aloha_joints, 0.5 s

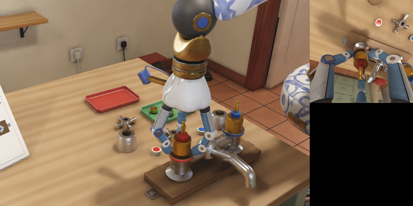R joints -34 48 -42 79 34 65 168, 604 92 97, 1 0 -100, -100 -1 -1, 44, tips 0 -30 147, 26 15 147, -26 15 146. Torso joints 492. Camera 970 632 556, -42 -76 -50, -88 47 4
[-0.601, 0.846, -0.729, 1.372, 0.588, 1.132, 2.925, 0.31, 0.000, -0.030, 0.147, 0.026, 0.015, 0.147, -0.026, 0.015, 0.146, 0.492]

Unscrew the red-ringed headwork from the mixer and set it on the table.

[-0.600, 0.846, -0.727, 1.372, 0.586, 1.131, 2.916, 0.12, 0.000, -0.021, 0.147, 0.017, 0.010, 0.147, -0.019, 0.011, 0.147, 0.492]
